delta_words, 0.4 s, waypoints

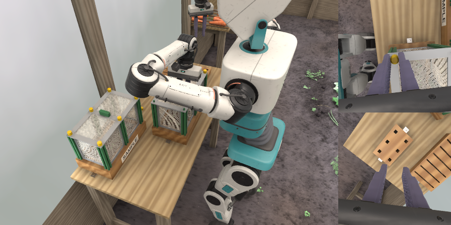R 147 717 1367, 0 100 0, -99 0 -16, 32. L 28 745 829, -7 98 -16, -94 -1 35, 17. Base. Camera 1025, -3 70 71, 100 4 0

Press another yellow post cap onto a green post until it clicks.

R right 0 L right 7 down 12 near 3 tipright 1 close 17 B500500500
